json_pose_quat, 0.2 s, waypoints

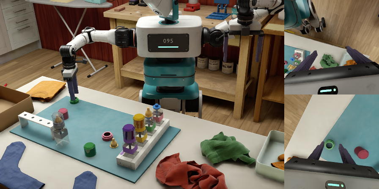R 157 -521 62, 0 1 -100, 100 5 0, 64. L 288 333 331, 0 0 -100, 0 100 0, 128. Base. Camera 1699 81 916, -87 -13 -48, -12 99 -5
{"right": {"position": [0.157, -0.521, 0.062], "rotation": [0.003, -0.690, -0.724, -0.002], "gripper": 0.064}, "left": {"position": [0.288, 0.333, 0.331], "rotation": [0.000, 0.000, 1.000, 0.000], "gripper": 0.128}, "base": [0.000, 0.000, 0.000]}

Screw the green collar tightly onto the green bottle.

{"right": {"position": [0.147, -0.532, 0.058], "rotation": [0.001, -0.674, -0.739, 0.001]}}
